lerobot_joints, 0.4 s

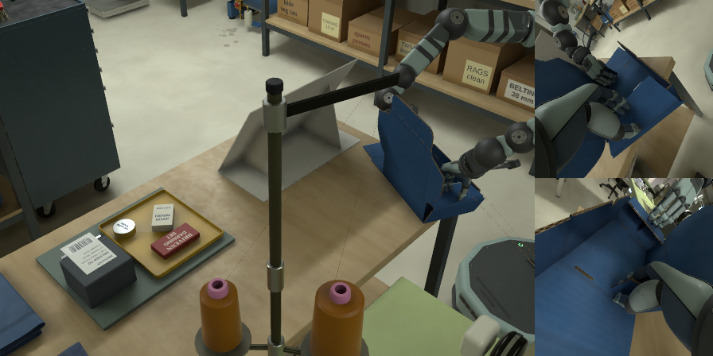R joints 100 21 46 64 16 -44 -101, 569 -102 833, -6 2 -100, 12 99 1, 0, tips 12 34 103, 17 42 103, 3 44 103, -11 46 101. L joints 118 24 36 82 10 -40 -94, 542 111 903, 0 4 -100, -8 100 4, 27, tips 13 -19 104, 18 -58 105, 3 -58 105, -11 -59 102. Torso joints 695. Base. Camera 1305 1029 1808, -23 -76 -61, -96 30 -1
{"right_j1.pos": 99.8, "right_j2.pos": 21.4, "right_j3.pos": 45.8, "right_j4.pos": 64.2, "right_j5.pos": 15.7, "right_j6.pos": -44.5, "right_j7.pos": -101.1, "right_grip.pos": 0, "right_thumb_x.pos": 12.3, "right_thumb_y.pos": 33.5, "right_thumb_z.pos": 102.8, "right_index_x.pos": 17.4, "right_index_y.pos": 42.3, "right_index_z.pos": 103.2, "right_middle_x.pos": 3.1, "right_middle_y.pos": 44.1, "right_middle_z.pos": 102.7, "right_ring_x.pos": -10.8, "right_ring_y.pos": 45.6, "right_ring_z.pos": 101.4, "left_j1.pos": 117.8, "left_j2.pos": 24.0, "left_j3.pos": 35.8, "left_j4.pos": 82.4, "left_j5.pos": 10.0, "left_j6.pos": -40.2, "left_j7.pos": -94.1, "left_grip.pos": 33, "left_thumb_x.pos": 13.4, "left_thumb_y.pos": -18.7, "left_thumb_z.pos": 104.5, "left_index_x.pos": 17.9, "left_index_y.pos": -57.8, "left_index_z.pos": 105.1, "left_middle_x.pos": 3.2, "left_middle_y.pos": -58.3, "left_middle_z.pos": 105.1, "left_ring_x.pos": -10.5, "left_ring_y.pos": -58.9, "left_ring_z.pos": 101.9, "t1.pos": 694.9, "forward.pos": 0.0, "left.pos": 0.0, "turn_left.pos": 0.0}

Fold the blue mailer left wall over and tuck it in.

{"right_j1.pos": 97.5, "right_j2.pos": 20.0, "right_j3.pos": 45.4, "right_j4.pos": 60.7, "right_j5.pos": 15.2, "right_j6.pos": -45.9, "right_j7.pos": -101.4, "right_grip.pos": 0, "right_thumb_x.pos": 16.8, "right_thumb_y.pos": 62.8, "right_thumb_z.pos": 86.1, "right_index_x.pos": 16.2, "right_index_y.pos": 27.5, "right_index_z.pos": 95.5, "right_middle_x.pos": 3.7, "right_middle_y.pos": 37.8, "right_middle_z.pos": 99.8, "right_ring_x.pos": -10.4, "right_ring_y.pos": 43.0, "right_ring_z.pos": 100.3, "left_j1.pos": 113.7, "left_j2.pos": 22.3, "left_j3.pos": 35.5, "left_j4.pos": 79.3, "left_j5.pos": 9.2, "left_j6.pos": -39.1, "left_j7.pos": -95.2, "left_grip.pos": 4, "left_thumb_x.pos": 14.2, "left_thumb_y.pos": -39.1, "left_thumb_z.pos": 98.5, "left_index_x.pos": 17.1, "left_index_y.pos": -47.7, "left_index_z.pos": 102.5, "left_middle_x.pos": 3.3, "left_middle_y.pos": -52.7, "left_middle_z.pos": 103.3, "left_ring_x.pos": -10.5, "left_ring_y.pos": -57.3, "left_ring_z.pos": 101.9, "t1.pos": 694.2, "forward.pos": 0.0, "left.pos": 0.1, "turn_left.pos": 0.0}
